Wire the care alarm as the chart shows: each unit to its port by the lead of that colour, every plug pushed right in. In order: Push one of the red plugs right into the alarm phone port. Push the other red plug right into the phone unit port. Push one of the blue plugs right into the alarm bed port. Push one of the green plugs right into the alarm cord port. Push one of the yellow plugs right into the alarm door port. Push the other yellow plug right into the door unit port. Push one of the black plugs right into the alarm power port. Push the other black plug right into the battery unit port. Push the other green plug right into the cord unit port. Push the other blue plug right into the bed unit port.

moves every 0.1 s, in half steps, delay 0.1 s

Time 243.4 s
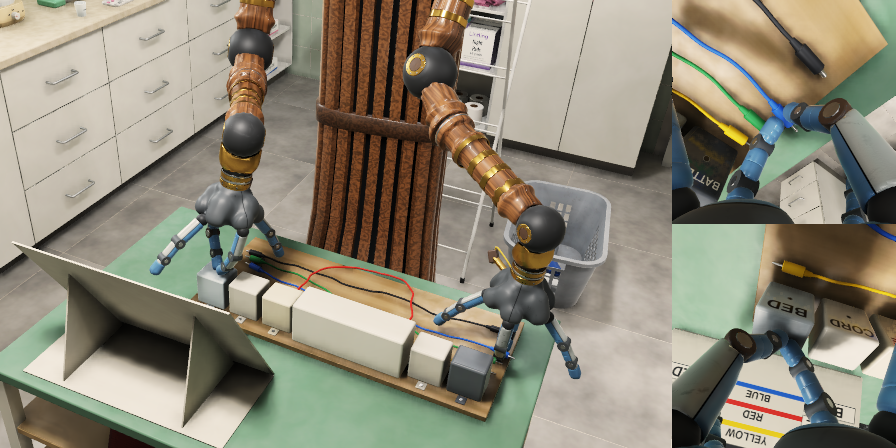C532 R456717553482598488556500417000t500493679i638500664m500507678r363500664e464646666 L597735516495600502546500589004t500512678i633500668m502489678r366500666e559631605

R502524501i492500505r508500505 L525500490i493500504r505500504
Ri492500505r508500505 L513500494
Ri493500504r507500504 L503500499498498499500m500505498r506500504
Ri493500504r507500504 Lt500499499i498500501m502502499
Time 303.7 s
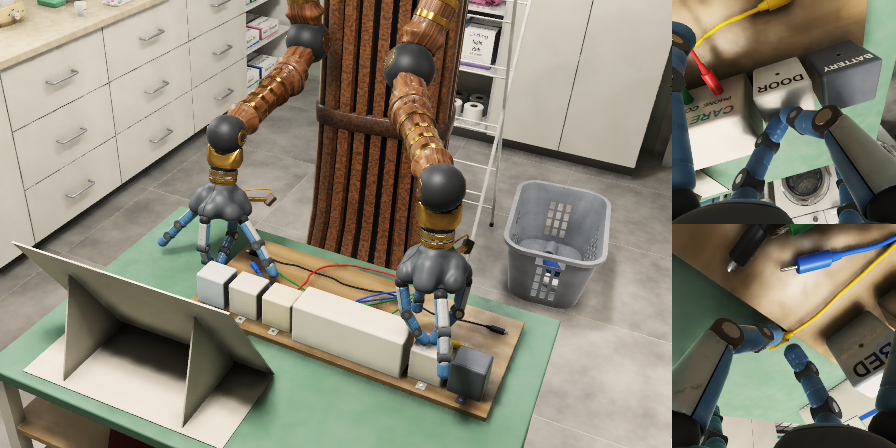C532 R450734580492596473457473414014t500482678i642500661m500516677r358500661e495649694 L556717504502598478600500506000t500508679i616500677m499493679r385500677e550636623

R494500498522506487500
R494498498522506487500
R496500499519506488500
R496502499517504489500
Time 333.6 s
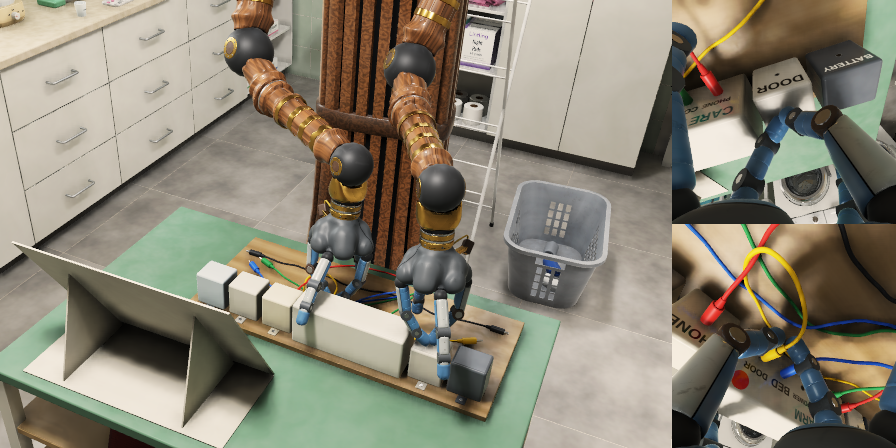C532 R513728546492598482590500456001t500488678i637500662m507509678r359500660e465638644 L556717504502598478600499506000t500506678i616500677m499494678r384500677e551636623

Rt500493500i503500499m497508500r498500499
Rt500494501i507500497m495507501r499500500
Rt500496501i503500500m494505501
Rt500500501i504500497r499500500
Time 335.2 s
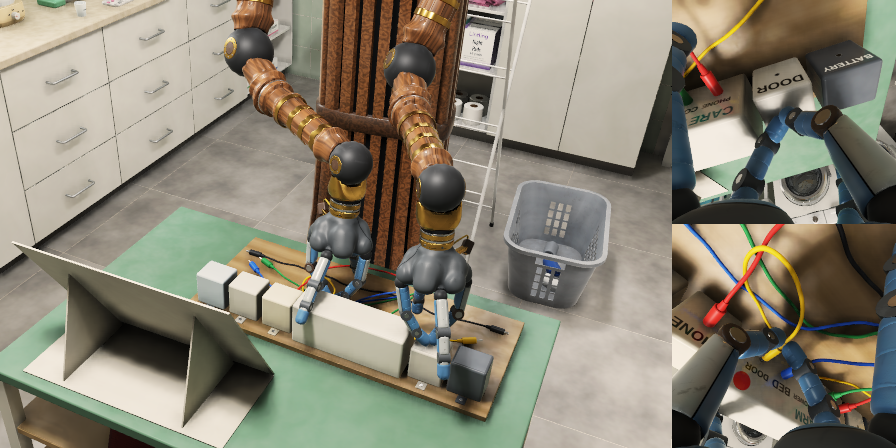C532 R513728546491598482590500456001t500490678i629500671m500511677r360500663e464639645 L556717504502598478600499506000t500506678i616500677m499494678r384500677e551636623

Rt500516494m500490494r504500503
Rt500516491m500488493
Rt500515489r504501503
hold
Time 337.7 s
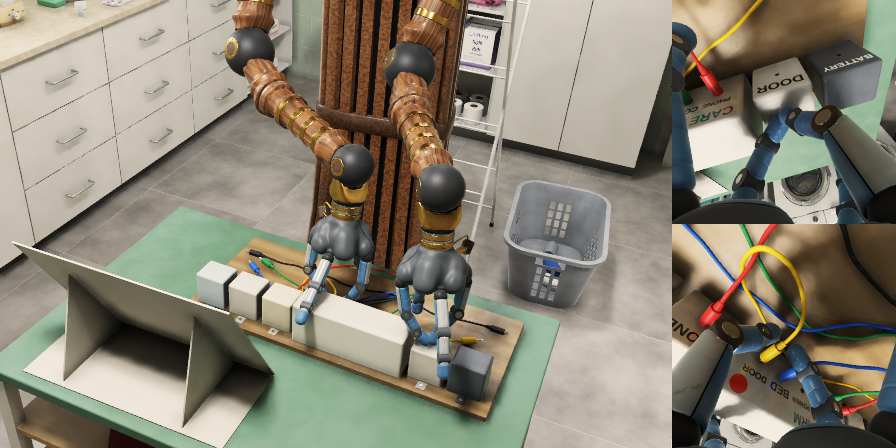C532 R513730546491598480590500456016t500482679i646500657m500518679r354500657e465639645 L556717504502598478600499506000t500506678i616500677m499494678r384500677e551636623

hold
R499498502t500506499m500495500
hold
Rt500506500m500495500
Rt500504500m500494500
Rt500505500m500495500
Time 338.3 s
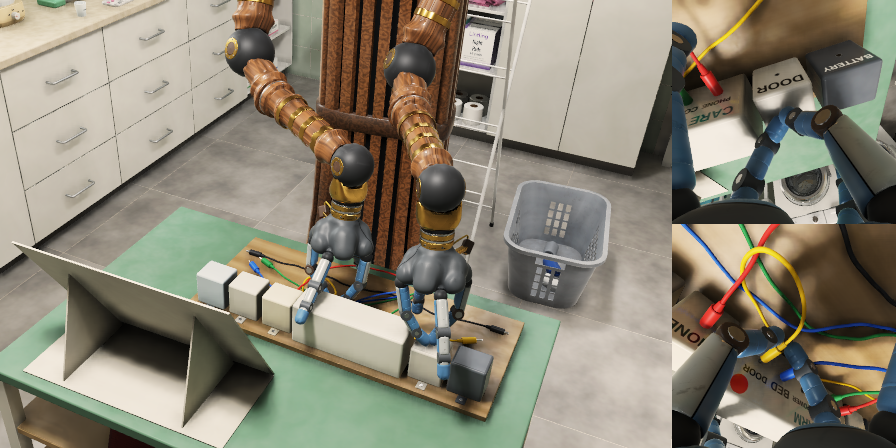C532 R513730546491598480590500456006t500488679i646500657m500513679r354500657e465639645 L556717504502598478600499506000t500506678i616500677m499494678r384500677e551636623

Rt500504498m500494497
Rt500514492i495500504m500481488r503500503
Rt500522486i493500506m500469478r507500506
Rt500524485i492500506m500466476r509500507
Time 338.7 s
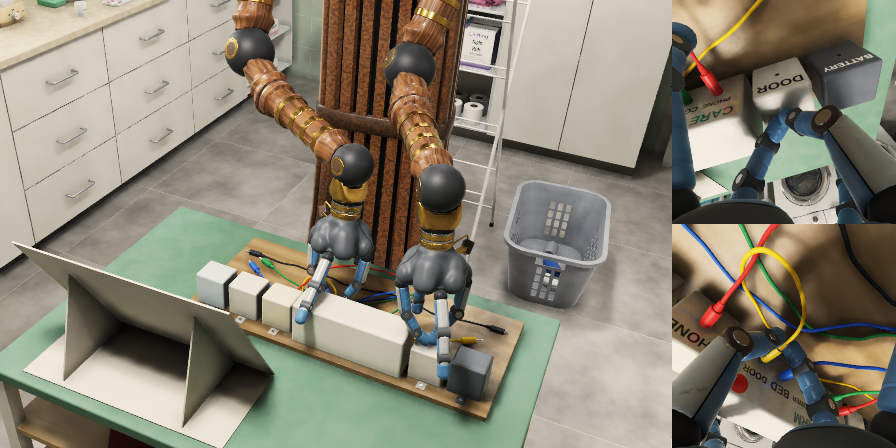C532 R513729546491598480590500456002t500490679i645500658m500511680r354500658e465639645 L556717504502598478600499506000t500506678i616500677m499494678r384500677e551636623

Ri492500506r508500507
Rt500522485i504500496r496500496
Ri504500496m500478486r496501496
Rr496501496
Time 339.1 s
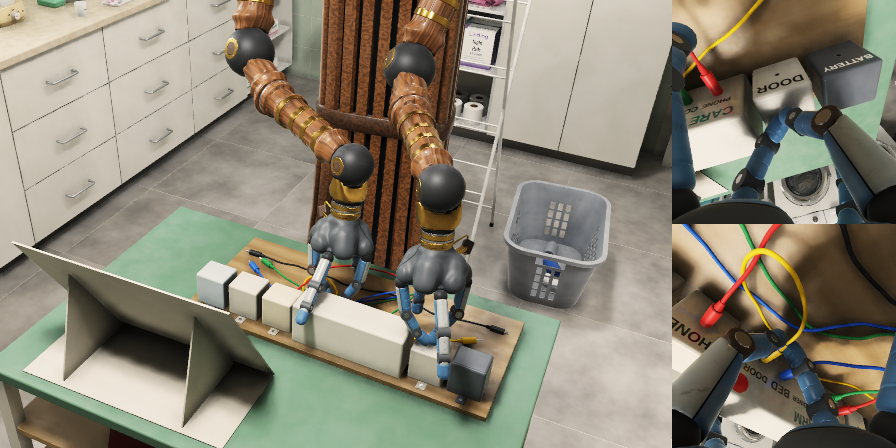C532 R513729546491598480590500456000t500492679i637500664m500511679r358500661e465639645 L556717504502598478600499506000t500506678i616500677m499494678r384500677e551636623

Ri502500497r497500496
Rt500520486i500500499r499500498
Rt500519487i499500500m500476485r501500500
hold
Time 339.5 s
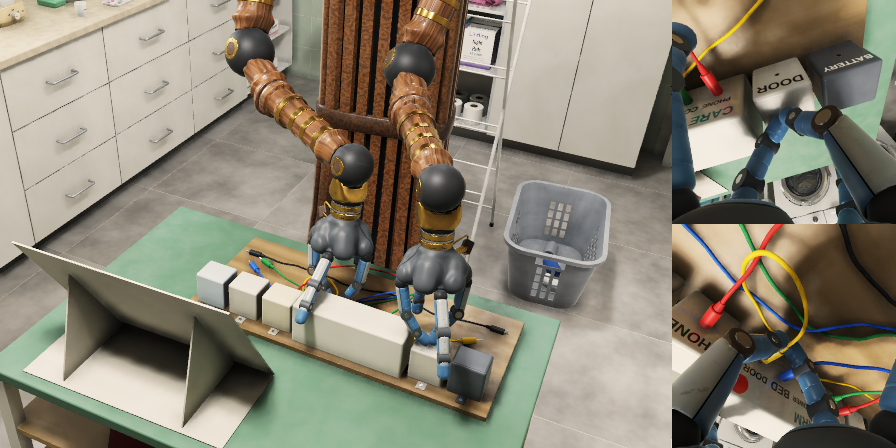C532 R513730546491598480590500456000t500494677i641500660m500513680r355500657e465639645 L556717504502598478600499506000t500506678i616500677m499494678r384500677e551636623

hold
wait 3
R496498499501498503500
R494498498
R494498493
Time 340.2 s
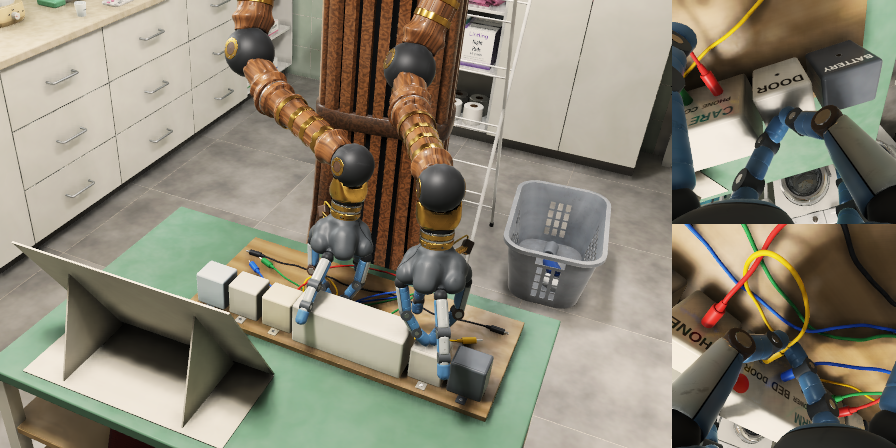C532 R513729546490598481590501456000t500494677i640500660m500513680r356500658e465639645 L556717504502598478600499506000t500506678i616500677m499494678r384500677e551636623

R493498491
R492498486
R493498485
R492498482
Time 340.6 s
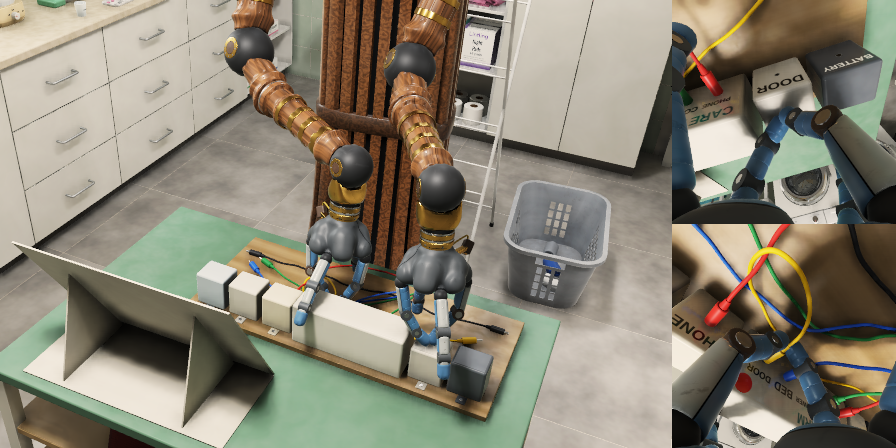C532 R512729545490598481590501457000t500494677i640500660m502513680r356500658e465638644 L556717504502598478600500506000t500506678i616500677m499494678r384500677e551636623

R491496479
R488496474
Rt500515490r504500502
hold
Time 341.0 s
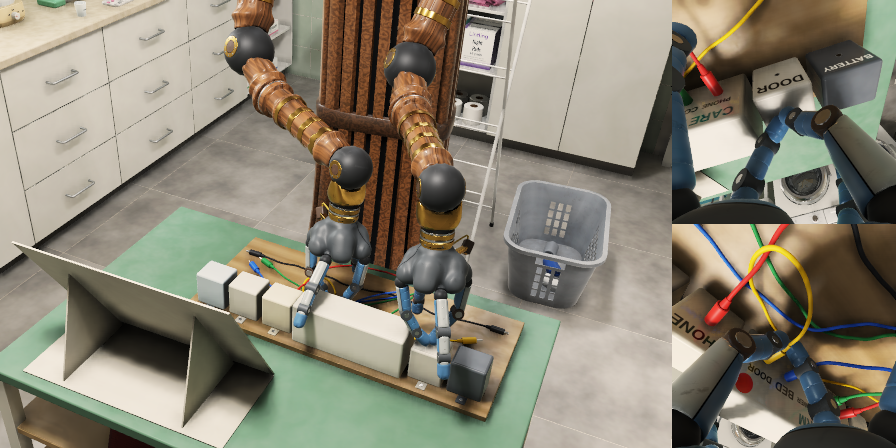C532 R512730544490598482590501457000t500494677i640500660m502513680r356500658e465638642 L556717504502597478600500506000t500506678i616500677m499494678r384500677e551636623

hold
hold
R495496490
R497496497t500513492e493500502
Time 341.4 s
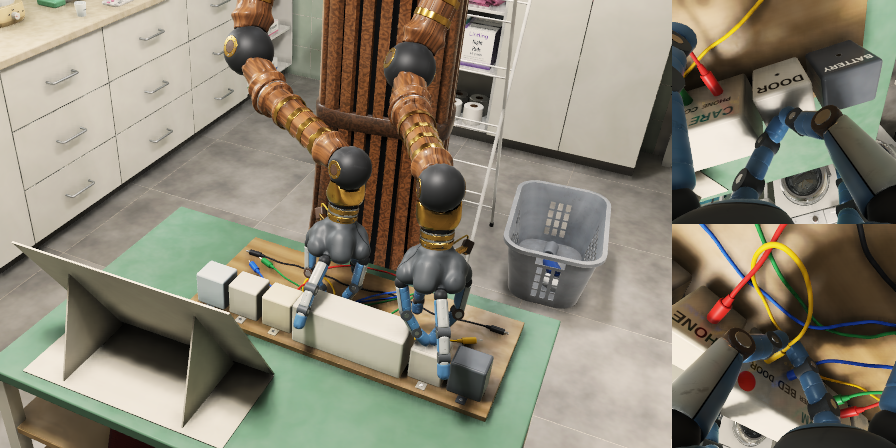C532 R511729544490598482590501456000t500493677i640500660m502513680r362500662e465637642 L556717504502598478600500506000t500506678i616500677m499494678r384500677e550636622

R500498500
R503500503
hold
R501498503
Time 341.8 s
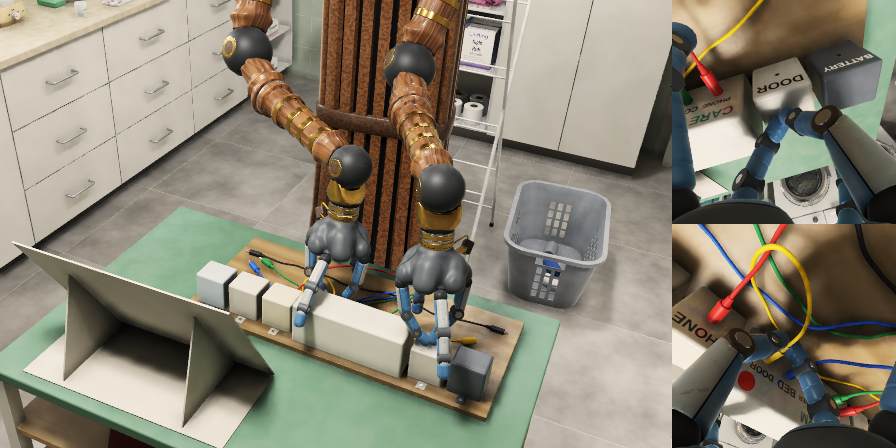C532 R511729544490598481590501456000t500493678i640500660m501513680r362500662e464638643 L556717504502598478600499507000t500506678i616500677m499494678r384500677e550636623

hold
hold
hold
Rm500476485
Rt500490501i506500497m499502498r492500496 L501506503t500475482i503500499m501535471r498500499
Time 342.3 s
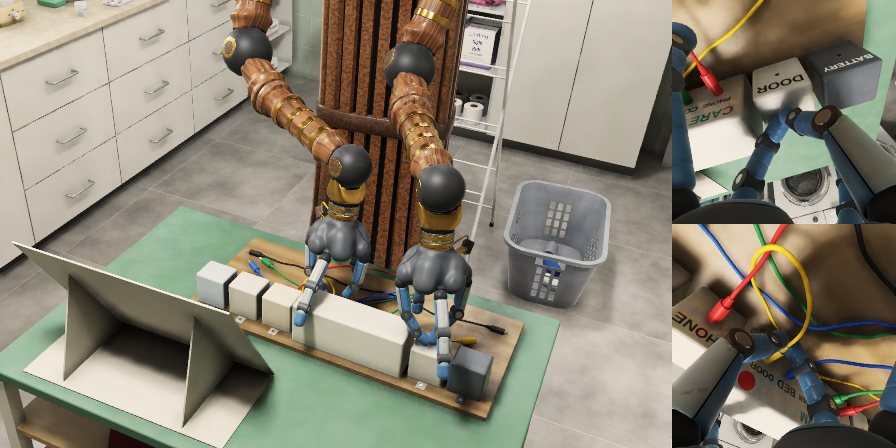C532 R511729544490598481590501456000t500493678i640500660m501513680r362500662e464638643 L556717504502598478600499507000t500506678i616500677m499494678r384500677e551636623

Rt500483501m499509498 L501484503t500490491i514500493m501517485r486500492
Rt500482501m499510498 L506464507502490501500t500508500i519500489m501495498r480500488
Rt500491501 L513450516504474501500t500515502i521500487m501486501r479500487e475488497
R500486504t500500501m500503501 L521458525506460502500t500512502i518500487r481500487
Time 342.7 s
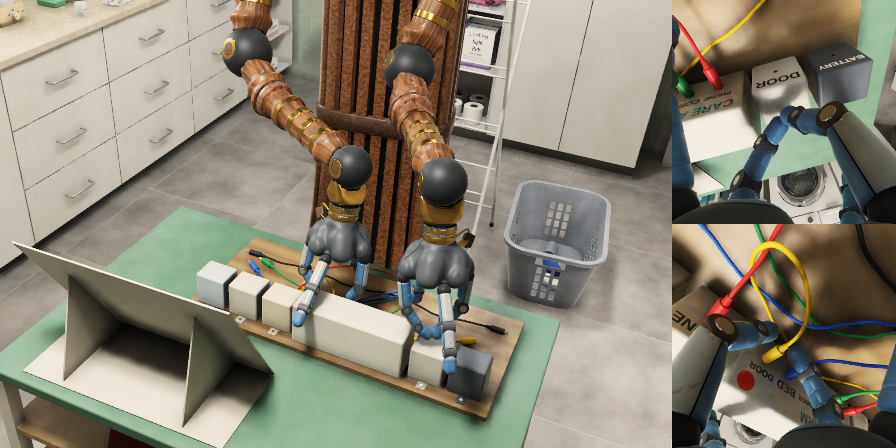C532 R512729544490598481590501456024t500476679i646500657m500520678r354500657e464638644 L557712505503598480599500512000t500510677i630500669m500492676r369500669e550636624

R500464504t500504500m500500501 L524476526508454501500i512500490m500490503
R499438502500502500500 L527492525510454502500
R498418499500504500500 L526498523509452504500
R495420485500514500500 L528502523509452505500e477480481
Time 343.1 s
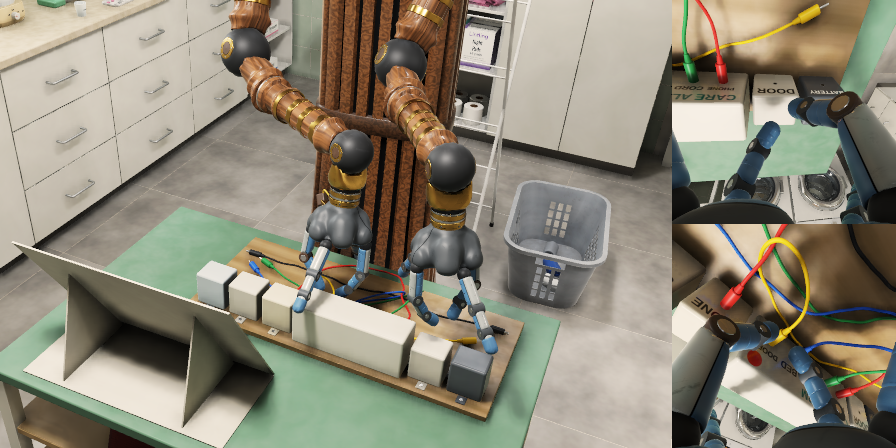C532 R512719544490598481590500455022t500479679i646500657m500521678r354500658e463639645 L563708510506599487589500545020t500520679i645500658m500480679r355500658e546634623

R491440467500532500500 L528502523507454505500i501500500
R490462452503544499500 L527504525507454505500
R489480449503548499500 L527506525507454505500
R490490453500544500500 L527506525507454505500
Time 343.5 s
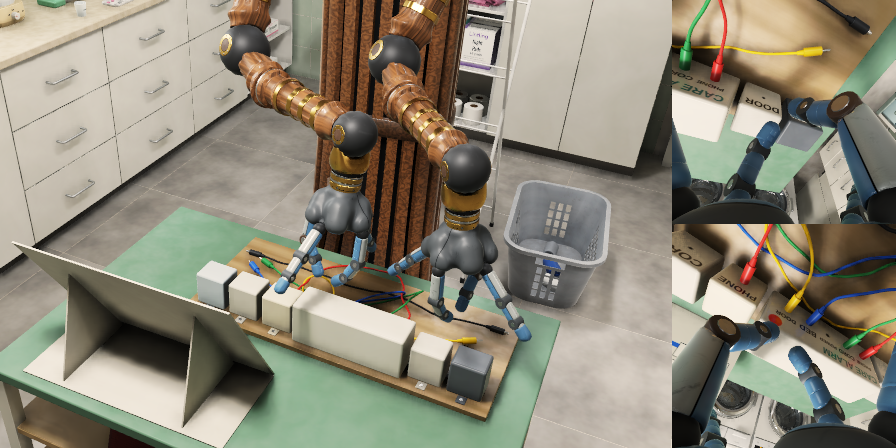C532 R510708536486598484575500434021t500479679i646500657m500521678r354500658e463635637 L569709515505600494568501574020t500520679i647500657m500480679r355500658e542631622

R493494463498538499500 L529506526506454507500e484484479
R495498474499526497500 L528508528505454508500e484482479
R496506488498514499500 L526510527504454508500e490486481
R497508497 L527518525504454508500e494490483
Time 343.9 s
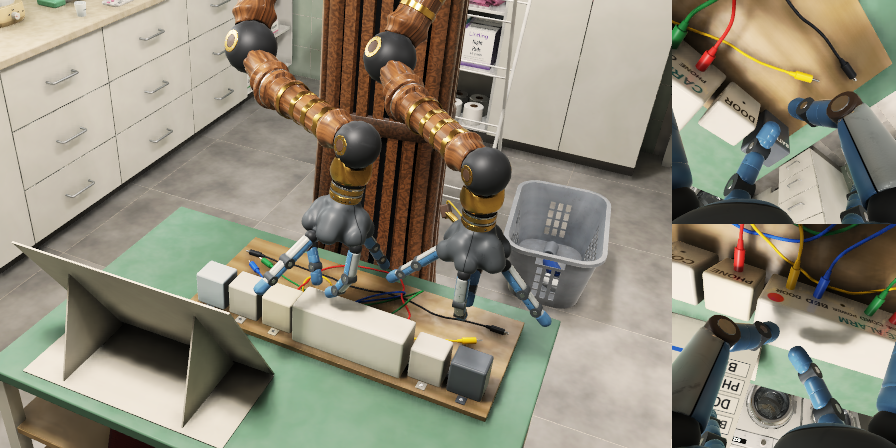C532 R508707528483598488556500417021t500480679i646500657m500521678r354500658e467629627 L575711520501600499538501593020t500520679i646500657m500480679r355500658e539629619

R497506501500500500500 L527530525504454508500e496492483
L524544522502460505500e503496486
L514556514501474503500e511500487
L507554509499488502500e514504490
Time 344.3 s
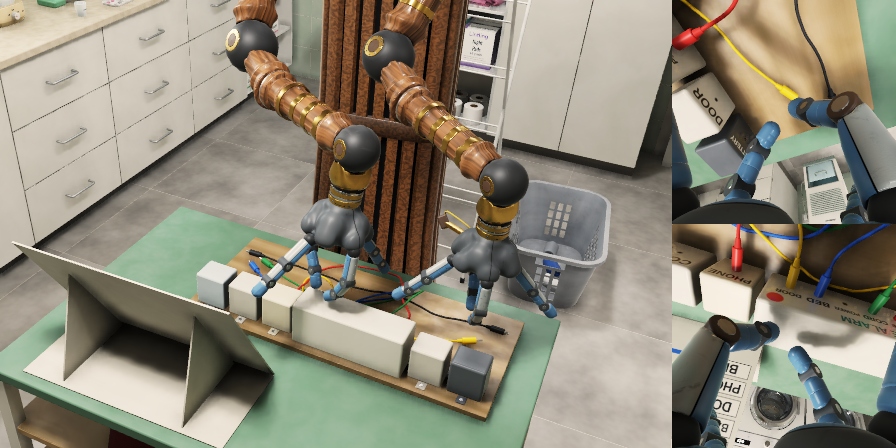C532 R508709528483598489556500417021t500480679i646500657m500521678r354500658e468628626 L580719525496600500507500600020t500520679i646500657m500480679r355500658e538628617

L504540508
L500522504500500500500
hold
hold
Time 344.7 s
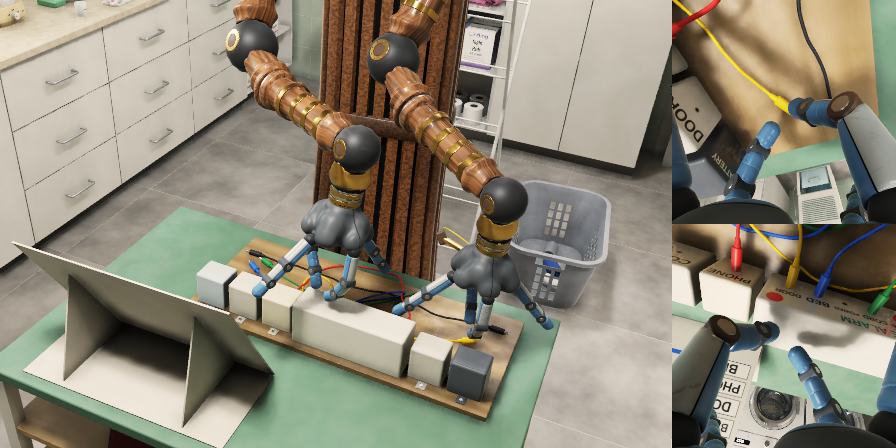C532 R508709528483598489556500417021t500480679i646500657m500521678r354500658e468629626 L580727525495600501503500600020t500520679i646500657m500480679r355500658e541629617

hold
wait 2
R499496504
hold
L497498503
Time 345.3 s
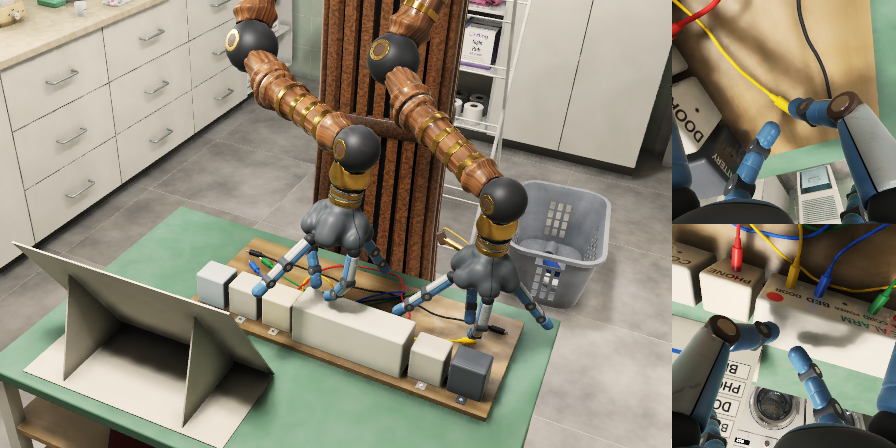C532 R508709528483598488556500417021t500480679i646500657m500521678r354500658e468629627 L580727525495600500503500600020t500520679i646500657m500480679r355500658e541629617

hold
L499498502
Rt500502500m500498500 L501500503t500497500m500503500
Rt500505500m500496500 L501514503t500495500m500505500
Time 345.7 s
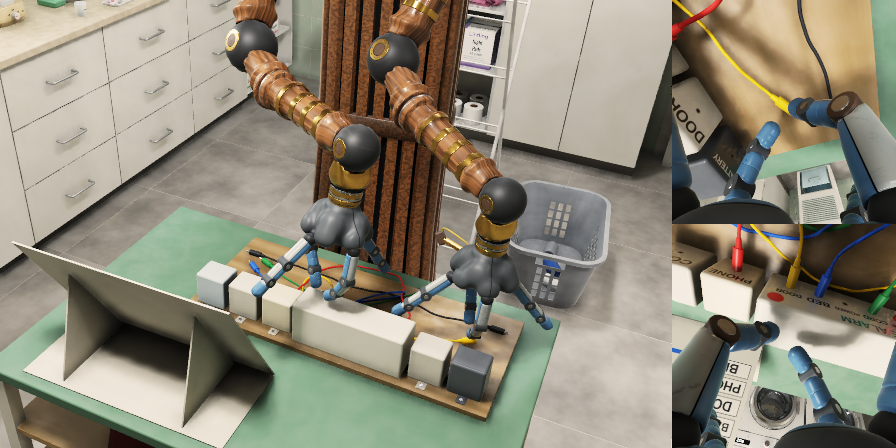C532 R508709528483598488556500417021t500480679i646500657m500521678r354500658e468629627 L580727525495600500503500600020t500520679i646500657m500480679r355500658e541629617

R499500504 L499528502t500495500m500505500
R499502502t500505500m500496500 L500532500t500495500m500505500
R501504503t500505500m500496500 L500528500498500499500t500498499i499500501m500504498r500500499
R501506503t500505500m500496500 L501520503t500495497i496500503m500509495r503500502
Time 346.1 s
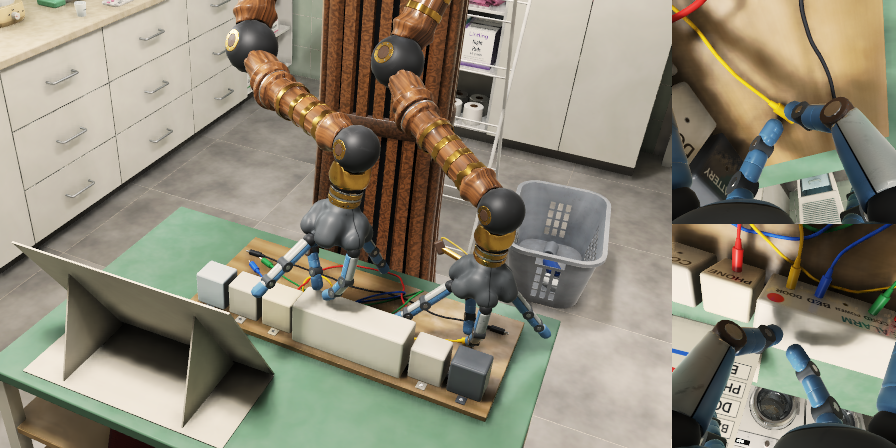C532 R508709528483598489556500417011t500485679i646500657m500517679r354500658e468629627 L580733525495600501504499600009t500514679i646500657m500486679r355500659e543630616

R499508504t500505500m500495500 L501512503t500499499i499500500m500502499r499500499
R499510504t500505500m500495500 L506506500498504499500t500496499i498500502m500504499r497500498
R499512502t500505500m500495500 L515506495500510500500t500495498i492500506m500505498r499500499
R500510500m500495500 L530506488500520500500r504500503
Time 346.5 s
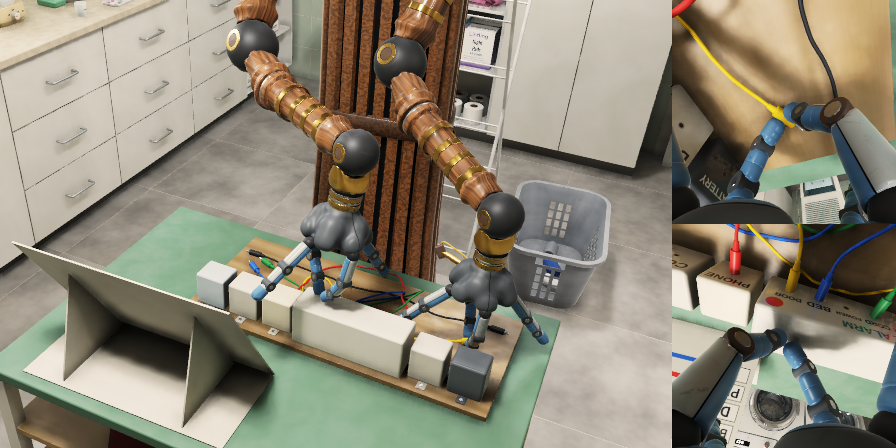C532 R507711528483598488556500417000t500492679i646500657m500511679r354500658e468629627 L581735525495600500506500600005t500513678i645500658m500488678r358500661e544630616

R503510499t500501499m500498499 L548506482500528500500i492500506m499506497r507500505
R502512501t500505497i497500502m500493496r502500501 L562506476499534497500r508500506e545502461
R501516503500502500500t500508496i493500506m500490494r506500506 L572506474499540497500i492501506r508500506e549500456
R501518503i492500506r508500506 L575504477498536499500i493504507r508500505e550500459
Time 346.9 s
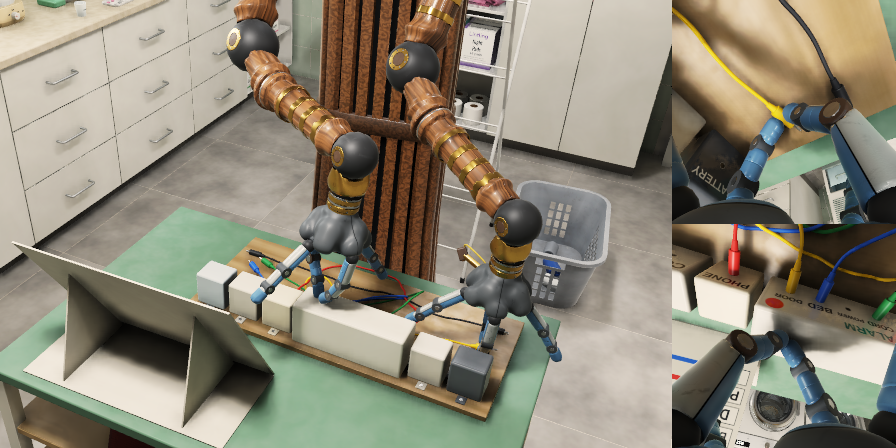C532 R507712528483598488556500417000t500494679i644500659m500509678r356500659e469628626 L589735520496600501528500596005t500512678i648497655m501488678r365500667e551631610

R501520503i492500506r508500506 L562502478499528502500i492501506r505500503
R504522501i492500506r508500506 L546500481498516499500i492500506
R504524501500500500500i492500505r508500505 L531498486r504500502
Rt500506497i492500505m500492496r508500505 L515500493i492500505
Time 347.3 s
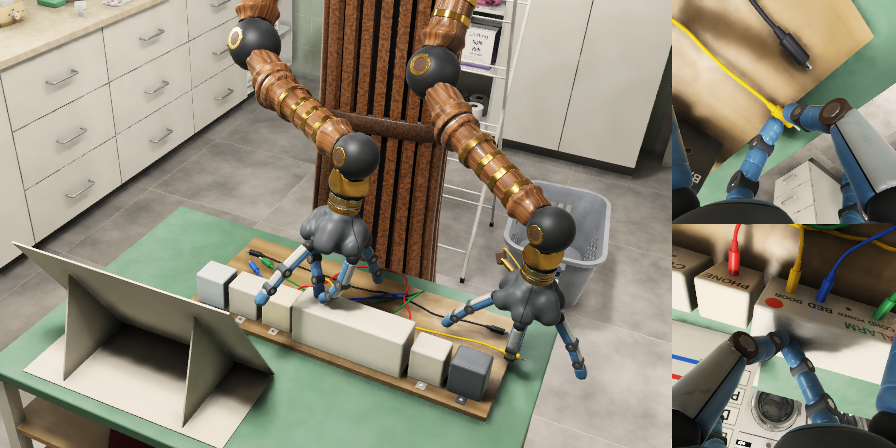C532 R507712528482598489555500417000t500494679i635500666m500509678r365500666e469628626 L601735516495600502544500590005t500512678i635500666m501488678r372500671e560630603

Ri492500505r508500505 L506498496i492500505m500506497
Ri494500504r506500504 Lt500499499i492500505m501503498
Ri495500503r505500503 Lm502500500
Lt500501501i500501500m501499501r498500499
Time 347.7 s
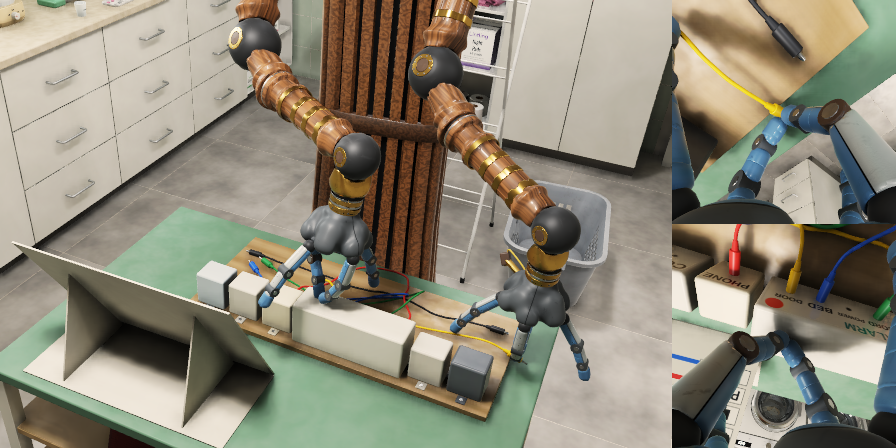C532 R507712528482598489555501417000t500494679i626500672m500509678r374500672e469628625 L602734515496600501544501590000t500510676i626500672m500491676r375500672e561630602

Li504500498r496500498
L498502499i505500497r495500497
Ri501500500 Li504500497
Lt500499500i503500498r497500498
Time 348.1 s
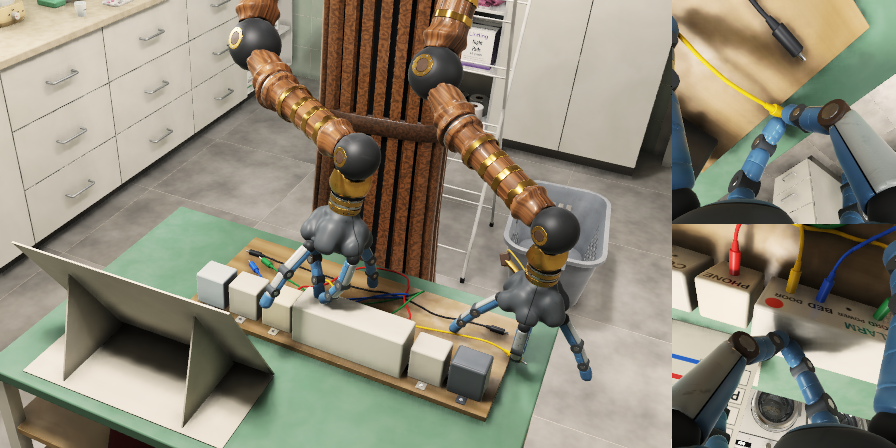C532 R507712528482598489555501417000t500494679i624500673m500509678r376500673e469628625 L602735515496600501544501590000t500510677i629500670m500490677r371500670e561630602

Lm501501500r499500499
Lt500498499i500500501m501502499r501500500
Li497500502r502500501
Lt500499499i498500501m501501499r501500501
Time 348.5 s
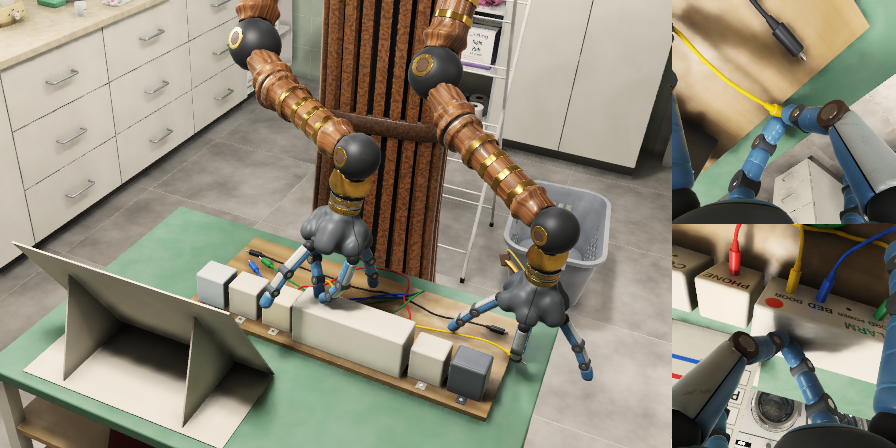C532 R507712528482598489555501417000t500494679i625500673m500509678r376500673e469628625 L602734515496600501544501590000t500509677i631500669m501491677r371500669e561630602

L500500500t500500501i501500499m500499500r499500500
L500500500501500498500t500501500
L500500500500500496500t500502500m500498500
L498502499498500495500t500503500m500497500
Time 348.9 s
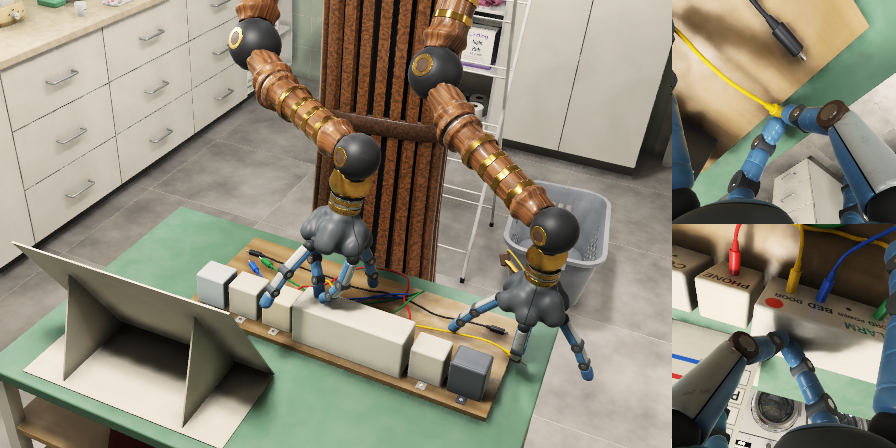C532 R507712528482598489555501417000t500494679i625500673m500509678r376500673e469628625 L602734515497600501544500590001t500510677i631500669m501490677r370500670e561630601

L500504500496500494500t500504500m500496500
L499508502498500495500t500508501i506500496m500493501r494500496
L499510502498500495500t500509501i510500493m499493501r489500492
L500508500i511500492m499494502r488500491
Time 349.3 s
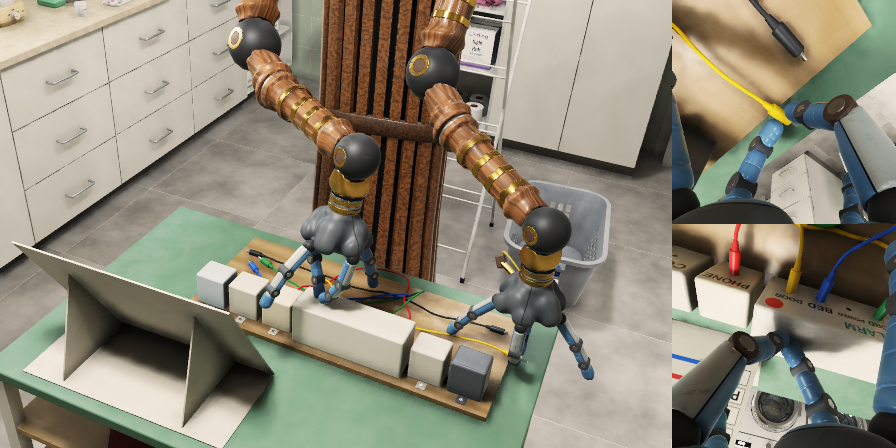C532 R507712528482598489555501417000t500494679i625500673m500509678r376500673e469628625 L602736514501600499544500590013t500517678i634500667m501485677r367500668e560631604

Lt500502501i508500493r491500493
Li505500495r494500495
Li503500497
hold
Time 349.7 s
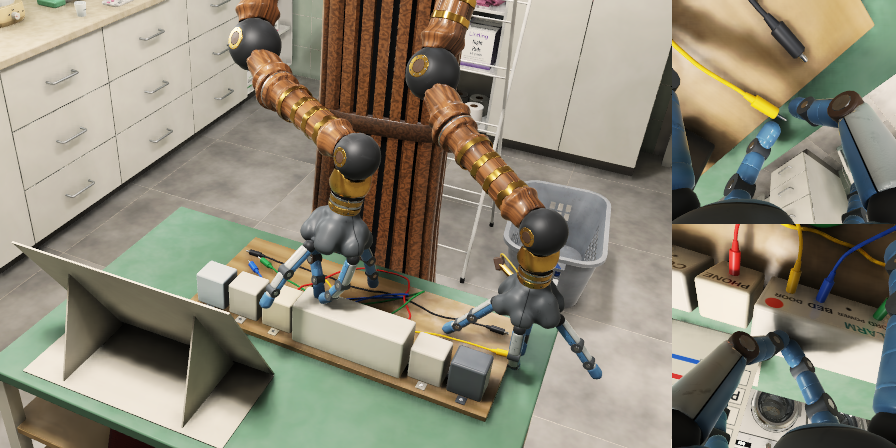C532 R507712528482598489555501417000t500494679i625500673m500509678r376500673e469628625 L602736514502600499544500590021t500521679i640500662m500480679r356500659e560631605

L499492502i505500496r499500499
L499480502i505500496
L492472504501496503500i504500496
L480474507504488506500i502500498
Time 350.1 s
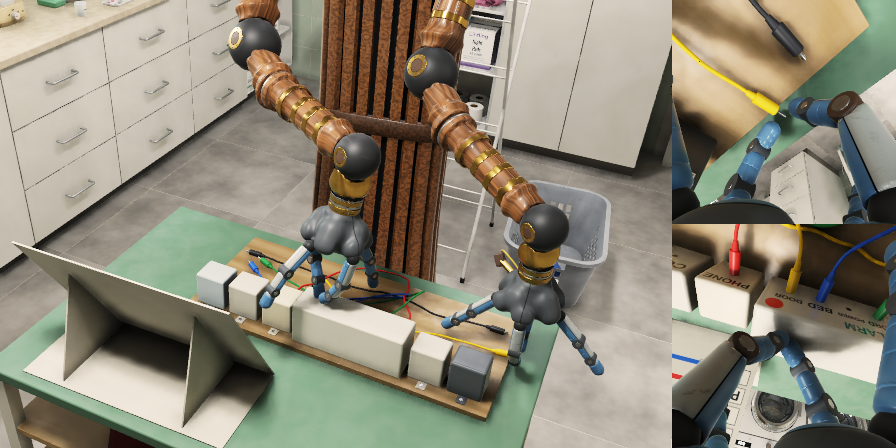C532 R507712528482598489555501417000t500494679i625500673m500509678r376500673e469628625 L602733515502600499543500590021t500520679i645500659m500480679r355500658e559632605

L472482511505484508500i502500498e478488492
L475492510504486508500i504500496e482488491
L480498507504490506500e489492494
hold
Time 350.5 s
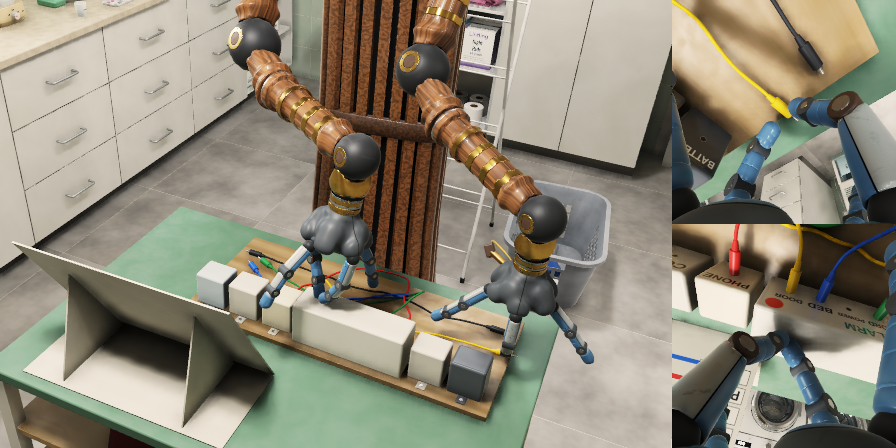C532 R507712528482598489555501417000t500494679i625500673m500509678r376500673e469628625 L596730517496600501534500594021t500520679i643500660m500480679r354500658e555630605

L499500502
hold
hold
L500510500t500495500i502500498m500505500
